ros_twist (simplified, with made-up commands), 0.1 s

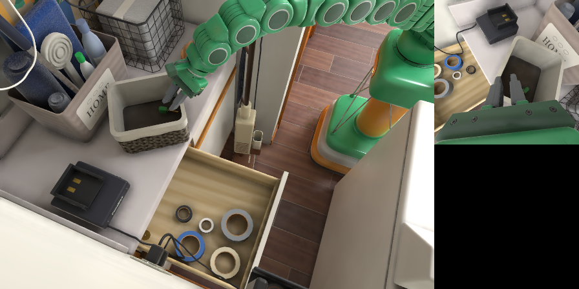R 755 687 381, 44 46 -77, 88 -38 27, 19. Camera 424 1092 1104, 19 -41 -89, -92 -38 -3

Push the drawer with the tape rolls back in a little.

twist: {linear: {x: -0.171, y: 0.056, z: 0.001}, angular: {x: -0.29, y: -0.11, z: 0.64}}
gripper: {position: 0.019}
